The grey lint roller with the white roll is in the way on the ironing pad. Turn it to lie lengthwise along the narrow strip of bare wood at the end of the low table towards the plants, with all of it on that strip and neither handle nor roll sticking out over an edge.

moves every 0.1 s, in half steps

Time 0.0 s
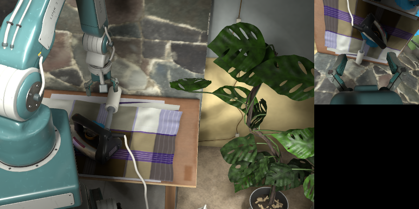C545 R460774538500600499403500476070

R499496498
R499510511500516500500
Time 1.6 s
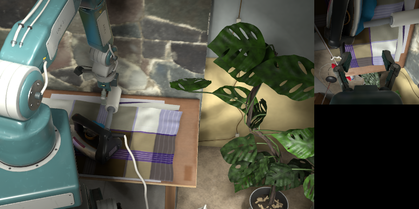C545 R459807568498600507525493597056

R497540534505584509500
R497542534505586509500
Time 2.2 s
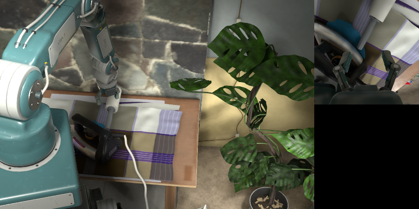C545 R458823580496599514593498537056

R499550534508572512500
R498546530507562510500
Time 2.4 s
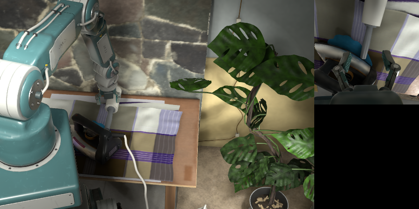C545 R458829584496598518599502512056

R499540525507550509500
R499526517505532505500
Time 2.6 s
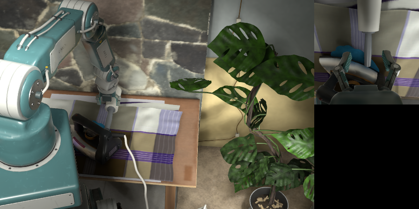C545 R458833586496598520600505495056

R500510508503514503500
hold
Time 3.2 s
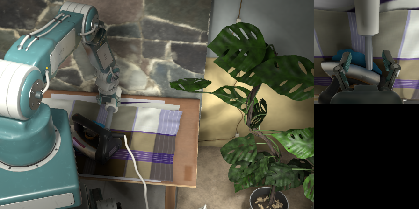C545 R458834587496598521600506492056

R499494496
hold
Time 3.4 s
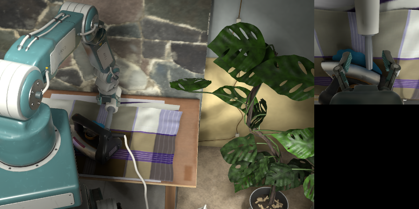C545 R458834587496598521600506492056

R499494498
hold
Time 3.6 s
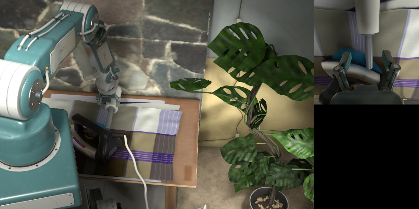C545 R458834587496598521600506492056

R500496500
R500502500
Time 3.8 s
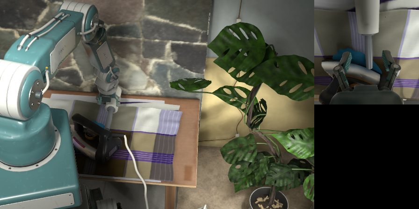C545 R458834587496598521600506492056

R501526502
R503552503
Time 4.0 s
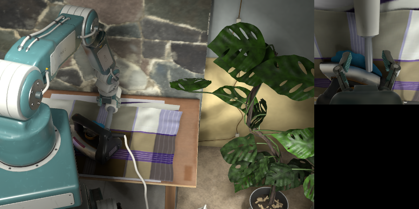C545 R458836587496598521600506492056

R502560501
R502554501501500498486
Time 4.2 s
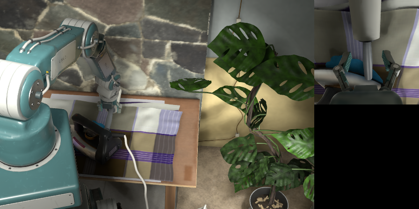C545 R459844588496598521600505492056

R500540500
R499528498
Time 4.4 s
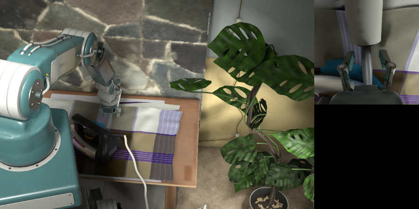C545 R459849588497598521600505492042

R500512500
hold
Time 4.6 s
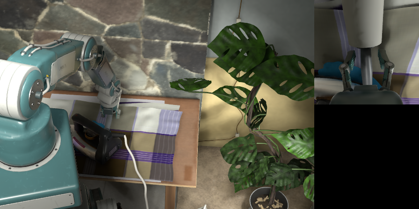C545 R459850588497598521600505492042

hold
R500496500500500500460
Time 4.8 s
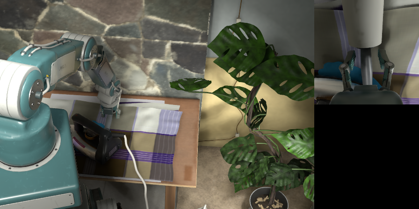C545 R459850588497598521600505492042

R500498500500500500460
R499498498500500500460
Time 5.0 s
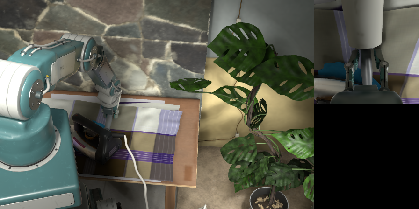C545 R459850588497598521600505492028

hold
hold
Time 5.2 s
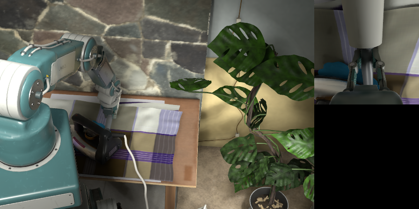C545 R459850588497598521600505492017

hold
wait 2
R512464492
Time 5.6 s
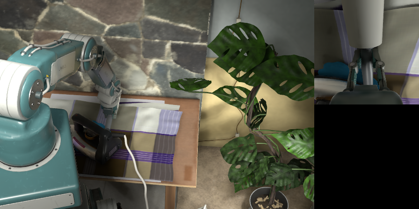C545 R459850588497598521600505492017

R528436482
R555436466
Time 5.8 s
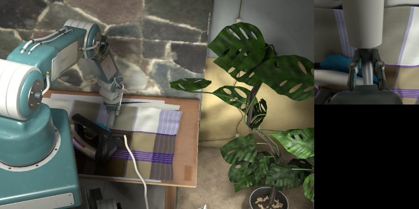C545 R461844586497598521600505492017

R575458443
R587480434499500498500
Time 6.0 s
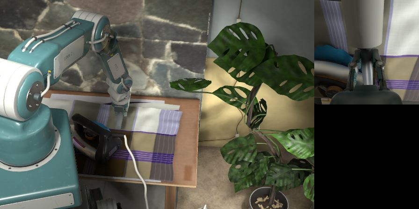C545 R472839579497598521600505492017

R588496429
R582506423499500496500
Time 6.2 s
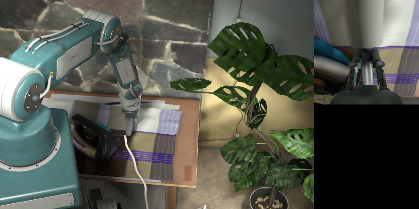C545 R481840571498598521600504492017

R579508419498502494500
R575512414
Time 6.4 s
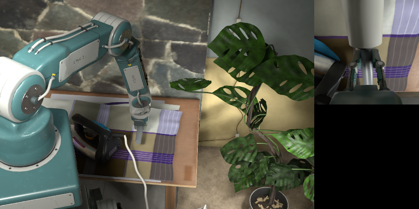C545 R489841563500598521600502491017

R570512411501500496500
R570512411501500496500
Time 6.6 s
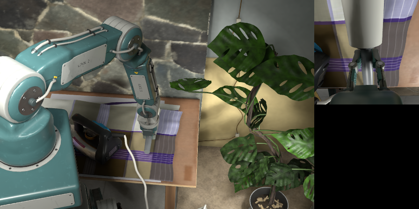C545 R497843553501598521600501491017

R574508417498500494500
R582504431
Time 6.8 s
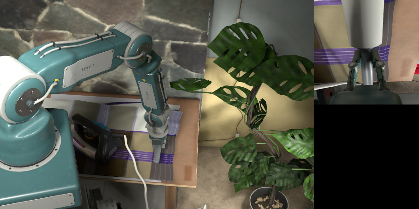C545 R505844545502598520600499491017

R590500450
R583502476501500498500
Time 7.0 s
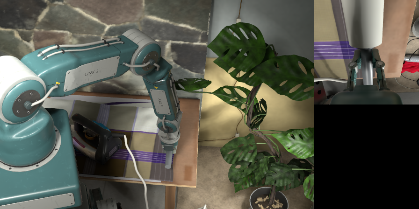C545 R513844541502598520600499491017

R570504499
R559510508
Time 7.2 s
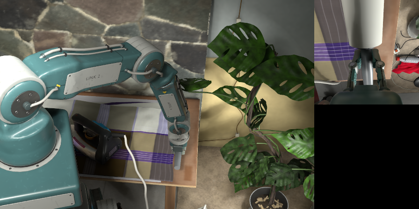C545 R522845541503598521600499491017

R544522510
R527528509
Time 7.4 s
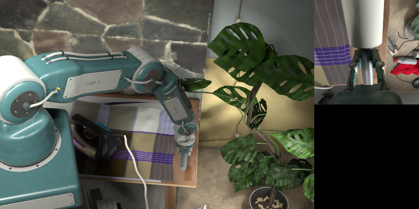C545 R526848542503598520600499491017

R514524504
R504516501
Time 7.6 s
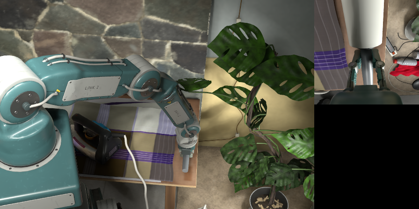C545 R528851542503598520600499491017

hold
hold
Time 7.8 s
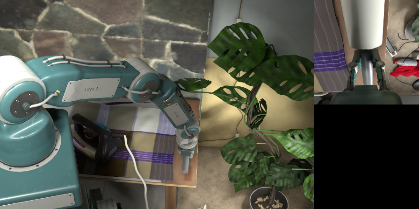C545 R528852542503598521600498491017

R500498500499500498500
hold
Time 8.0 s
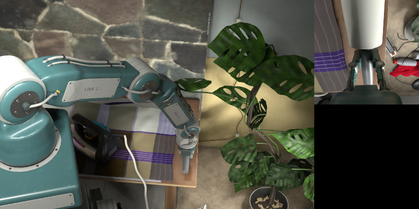C545 R528852542504598520600498491017

hold
hold
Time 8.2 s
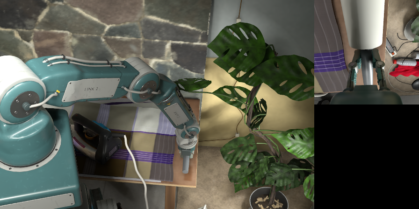C545 R528852542504598521600498491017

hold
R498498499500500500525
